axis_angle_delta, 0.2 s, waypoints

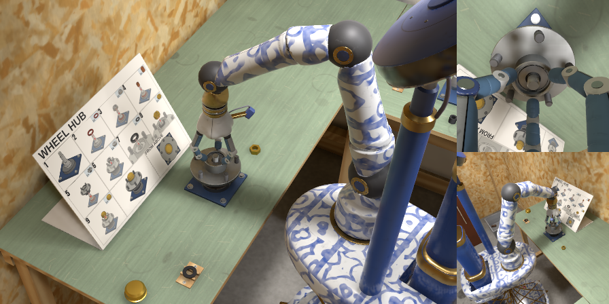R 432 126 965, 0 1 -100, -50 87 1, 44, tips 0 -30 147, 26 15 146, -26 15 146. Base. Camera -353 988 2203, 45 -52 -73, -76 -65 0

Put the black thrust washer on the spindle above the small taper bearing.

position: 0.0 0.1 0.2; rotation: -0.76 -0.64 0.00 0.5; gripper: 4.6; thumb: 0.0 -0.1 0.0; index: 0.1 0.1 0.0; middle: 0.0 0.0 0.1
